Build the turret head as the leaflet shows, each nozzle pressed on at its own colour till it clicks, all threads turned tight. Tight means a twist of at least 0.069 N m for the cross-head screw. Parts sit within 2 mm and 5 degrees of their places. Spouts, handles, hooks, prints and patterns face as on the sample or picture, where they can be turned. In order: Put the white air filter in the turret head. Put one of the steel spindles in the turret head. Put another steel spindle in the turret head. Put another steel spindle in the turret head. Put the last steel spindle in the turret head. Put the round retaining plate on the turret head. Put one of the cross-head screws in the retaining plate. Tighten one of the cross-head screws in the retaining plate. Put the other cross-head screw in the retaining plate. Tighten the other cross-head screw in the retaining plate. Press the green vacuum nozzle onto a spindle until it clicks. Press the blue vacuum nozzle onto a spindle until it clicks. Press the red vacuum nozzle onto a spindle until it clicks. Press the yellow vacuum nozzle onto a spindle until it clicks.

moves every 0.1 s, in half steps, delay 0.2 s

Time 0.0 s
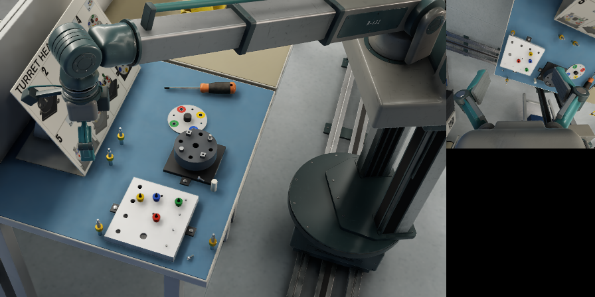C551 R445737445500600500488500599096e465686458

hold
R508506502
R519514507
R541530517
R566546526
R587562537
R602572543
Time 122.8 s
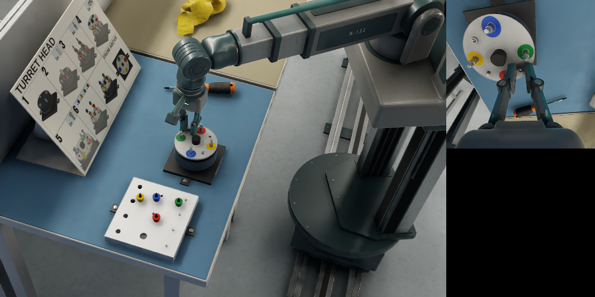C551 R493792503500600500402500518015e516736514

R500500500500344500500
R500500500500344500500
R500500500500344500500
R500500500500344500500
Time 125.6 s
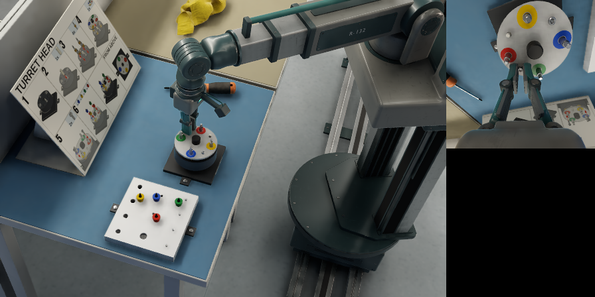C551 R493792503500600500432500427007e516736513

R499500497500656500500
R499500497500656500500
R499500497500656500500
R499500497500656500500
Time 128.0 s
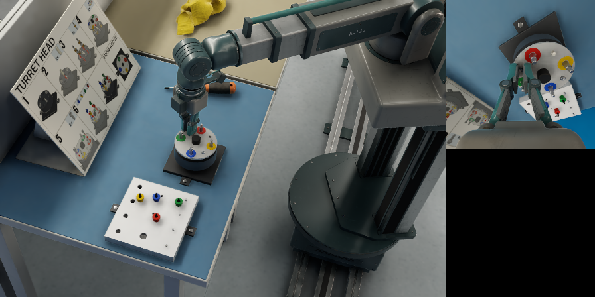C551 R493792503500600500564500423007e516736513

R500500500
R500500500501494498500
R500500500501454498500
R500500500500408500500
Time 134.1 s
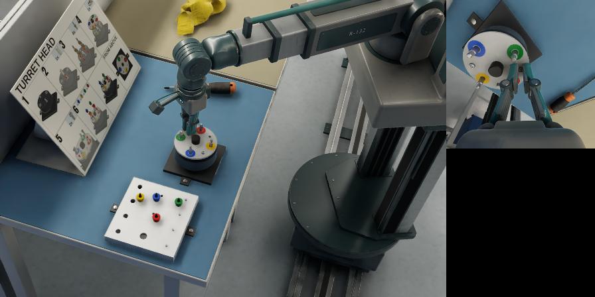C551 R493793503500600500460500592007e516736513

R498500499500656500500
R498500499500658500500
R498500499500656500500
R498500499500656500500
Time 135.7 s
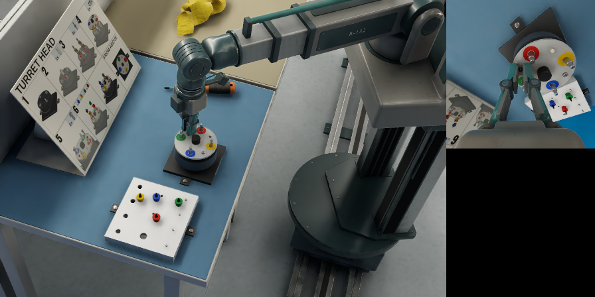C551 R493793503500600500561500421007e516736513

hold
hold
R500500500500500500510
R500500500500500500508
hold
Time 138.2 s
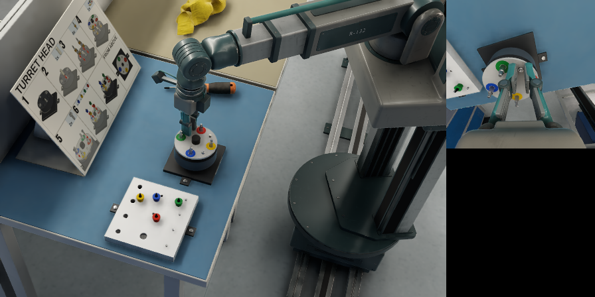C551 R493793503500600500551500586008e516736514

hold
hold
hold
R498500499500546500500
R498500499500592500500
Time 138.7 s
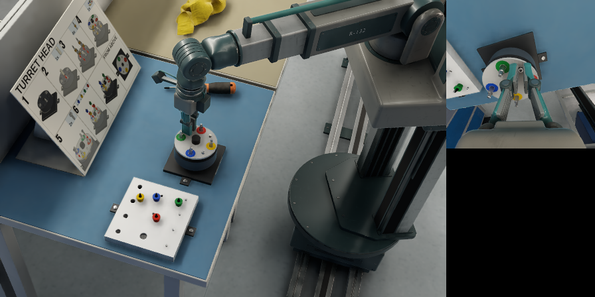C551 R493793503500600500551500586007e516736513

R498500499500632500500
R498500499500648500500
R499500497500654500500
R499500497500656500500
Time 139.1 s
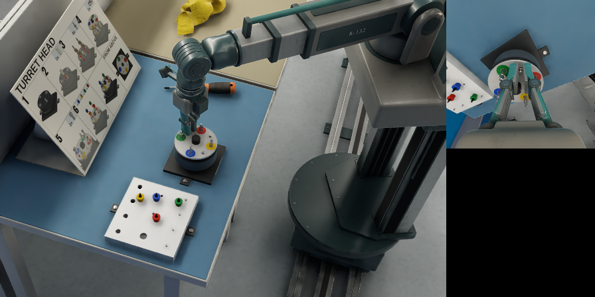C551 R493793503500600500584500554008e516736513

R499500497500656500500
R498500499500654500500
R500500500500644500500
R499500502502626501500
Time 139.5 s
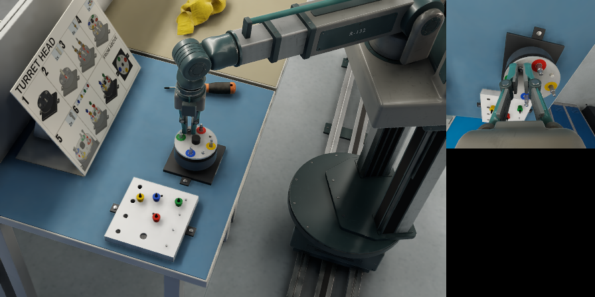C551 R493793503500600500597500476008e516736513

R501500503502588501500
R502500501
hold
hold
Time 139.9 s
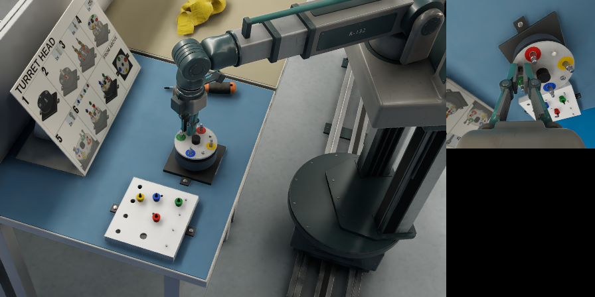C551 R493793503500600500564500423007e516736513

hold
hold
R500500500500500500510
R500500500500500500508
hold
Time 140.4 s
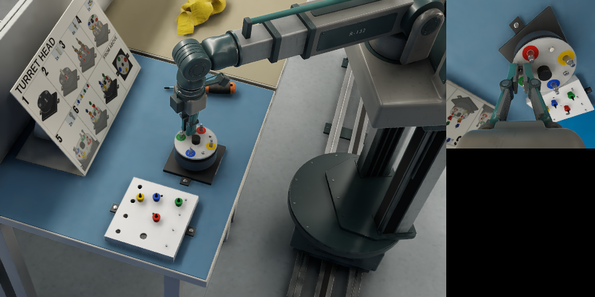C551 R493793503500600500560500420007e516736513

hold
hold
hold
hold
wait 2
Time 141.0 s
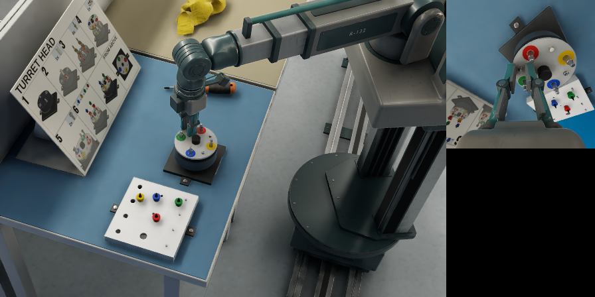C551 R493792503500600500560500420015e516736513

hold
R500500500500454500500
R500500500500408500500
R500500500500370500500
R500500500500354500500
R500500500500348500500
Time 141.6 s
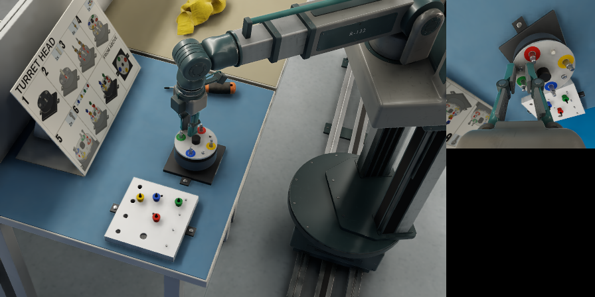C551 R493792503500600500579500439015e516736513

R500502500500352500500
R500502500500390500500
R500502500500434500500
hold
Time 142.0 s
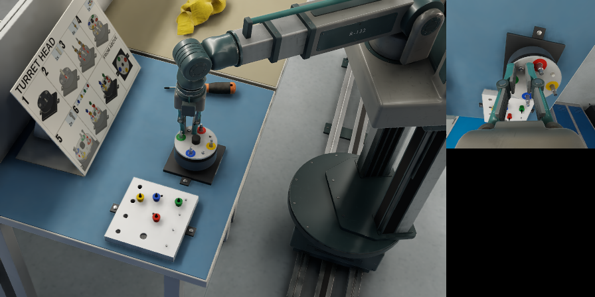C551 R493792503500600500599500513015e516736513

R500502500500490500485
hold
hold
hold
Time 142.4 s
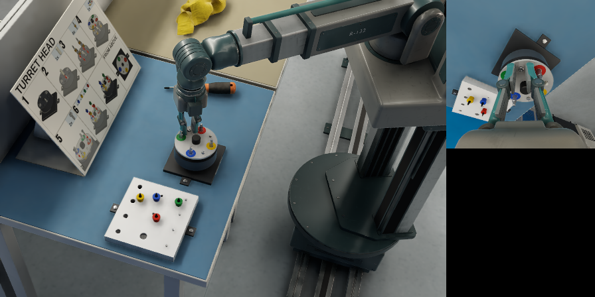C551 R493792503500600500595500532015e516736513

hold
hold
hold
hold
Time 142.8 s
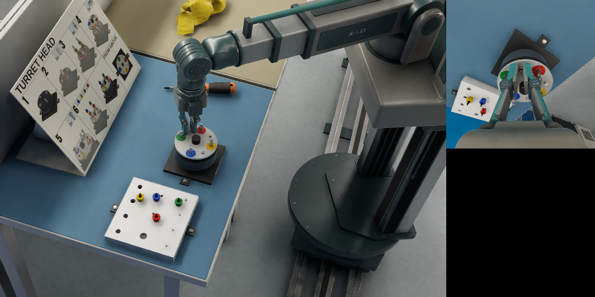C551 R493793503500600500595500532007e516736513

R498500499500546500500
R498500499500594500500
R498500499500632500500
R498500499500642500500
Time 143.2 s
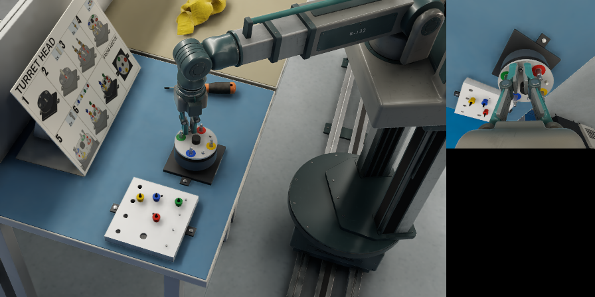C551 R493793503500600500599500515008e516736513

R500500500500608500500
R500500500500566500500
hold
hold
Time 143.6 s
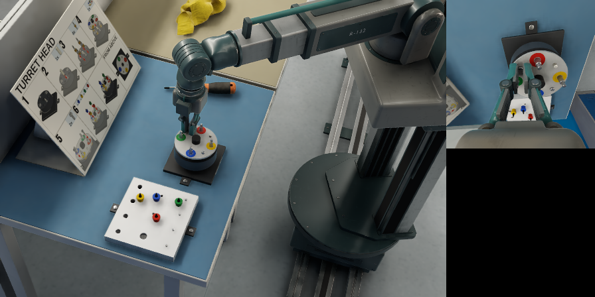C551 R493793503500600500589500455007e516736513

hold
hold
R500500500500500500510
R500500500500500500508
hold
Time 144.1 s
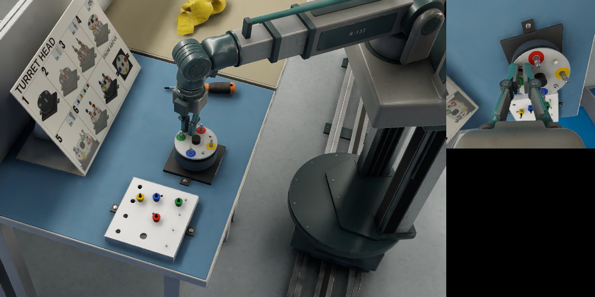C551 R493793503500600500587500451007e516736513

hold
hold
hold
R500484500
R499468497500500500521
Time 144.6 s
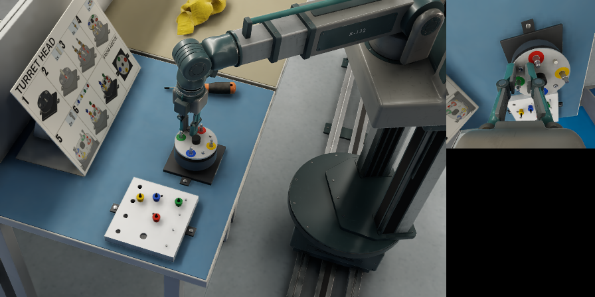C551 R493792503500600500587500451016e516736513

R498450476
R496444447
R493456408
R489474380
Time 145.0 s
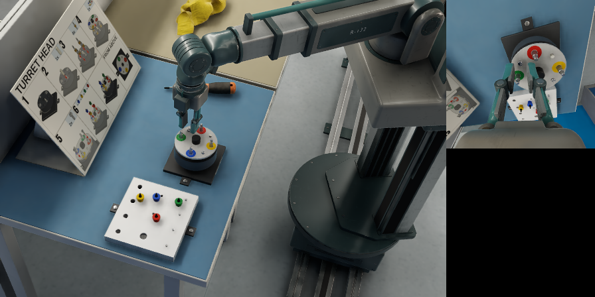C551 R493786500500600500587500451031e516731511

R488490361
R487498354
R488506352
R488516357
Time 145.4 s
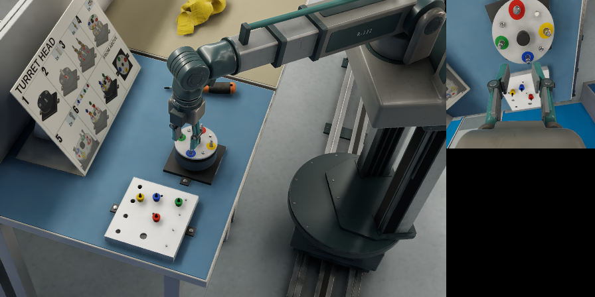C551 R491783480500600501587500451036e512728493

R490540378
R491564407
R495572441
R497566468
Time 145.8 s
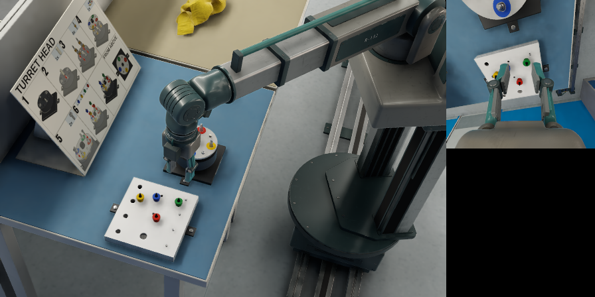C551 R489788460500600501587500451036e509732475

R500544488
hold
R500508500500502500500
hold
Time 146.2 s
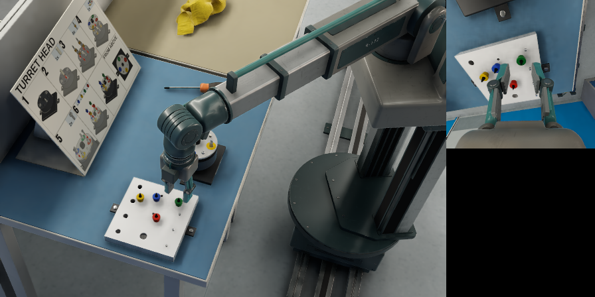C551 R489796457500600500587500451036e509739472

hold
R500500500
R500502500500500500494
R502508501
R503518499
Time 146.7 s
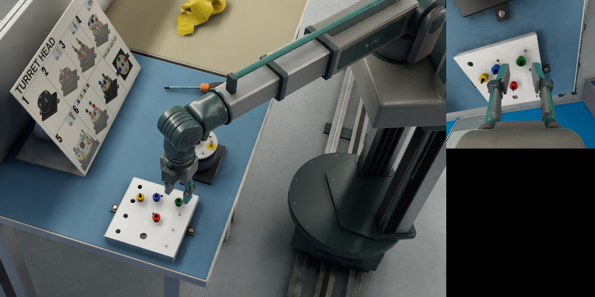C551 R489797457500600501587500450036e509739472

R503528499
R503536499
R500536500
R500532500
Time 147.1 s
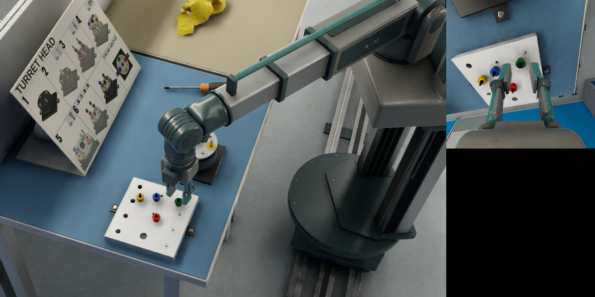C551 R489799457500600501587500450030e509742472

R500520500
hold
hold
R500502500500500500470
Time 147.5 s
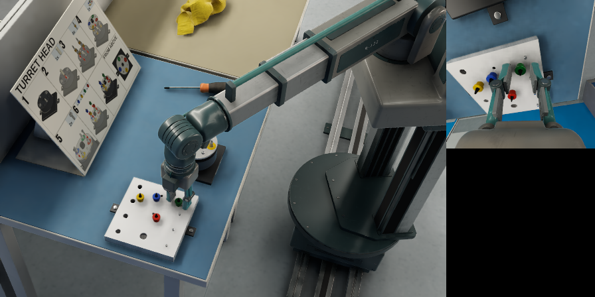C551 R489804457500600501587500450031e509746472

hold
hold
hold
hold
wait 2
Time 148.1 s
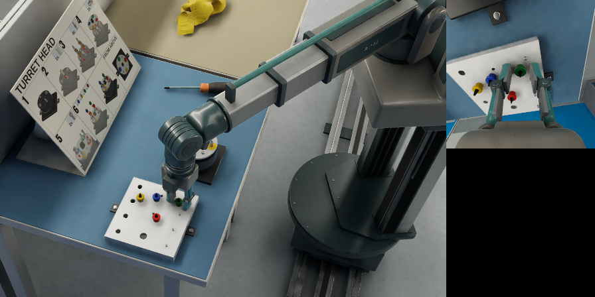C551 R489804457500600501587500450030e509746472

hold
hold
hold
hold
